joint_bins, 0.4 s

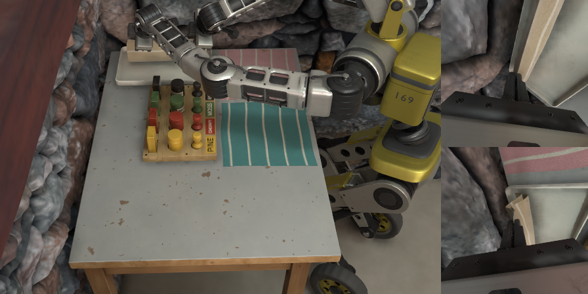R joints 106 -20 -116 47 -96 84 27, 580 64 96, 53 -35 -77, -45 65 -61, 2. L joints 87 22 -77 42 87 -57 -122, 727 167 96, 56 -33 -76, -45 65 -61, 2. Torso joints 232. Base. Camera -188 1102 1004, 37 -57 -74, -84 -55 0

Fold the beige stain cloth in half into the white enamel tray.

121 126 136 125 135 124 133 0 128 131 123 129 124 113 125 11 128 128 128 128
